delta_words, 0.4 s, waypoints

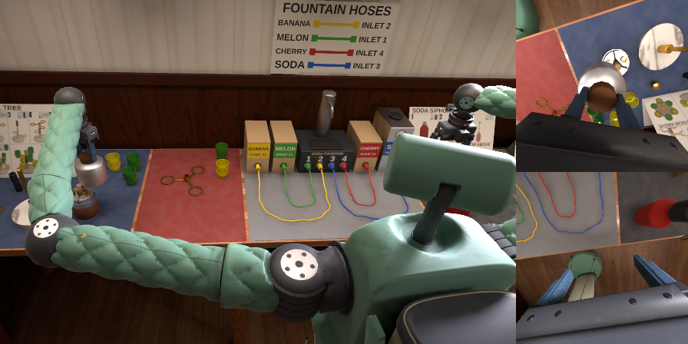R 664 682 1017, 0 100 0, 98 0 17, 110. L -546 768 1036, 1 100 0, -92 1 38, 48. Base. Camera 1020, 3 61 79, 100 -5 0

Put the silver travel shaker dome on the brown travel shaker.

R right 0 tipaway 0 L left 42 down 5 near 6 ccw 3 close 10 B500500500
